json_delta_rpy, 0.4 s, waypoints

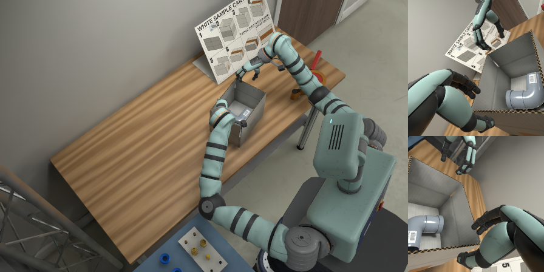R 611 -284 200, 8 11 -99, 67 73 14, 44, tips 13 11 104, 18 67 105, 3 68 105. L 596 -83 207, 10 -17 -98, -64 74 -20, 44, tips 12 -11 105, 18 -67 105, 3 -68 106. Base. Camera 162 575 1419, 31 -38 -87, -81 -58 -4

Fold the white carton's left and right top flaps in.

{"right": {"position": {"x": 3.8, "y": 1.7, "z": -45.5}, "rotation": {"roll": -0.4, "pitch": 0.1, "yaw": -0.5}, "thumb": {"thumb_x": 0.1, "thumb_y": -0.2, "thumb_z": 0.0}, "index": {"index_x": 0.0, "index_y": -0.3, "index_z": 0.0}, "middle": {"middle_x": 0.0, "middle_y": 0.3, "middle_z": -0.1}}, "left": {"position": {"x": 10.8, "y": -5.8, "z": -34.6}, "rotation": {"roll": 3.6, "pitch": 1.1, "yaw": 6.2}, "grip": 0.55, "thumb": {"thumb_x": 0.1, "thumb_y": 0.3, "thumb_z": 0.0}, "index": {"index_x": 0.0, "index_y": -0.2, "index_z": 0.0}, "middle": {"middle_x": 0.0, "middle_y": -0.1, "middle_z": 0.0}}, "base": {"forward": 0.1, "left": 0.0, "turn_left": 0.0}}
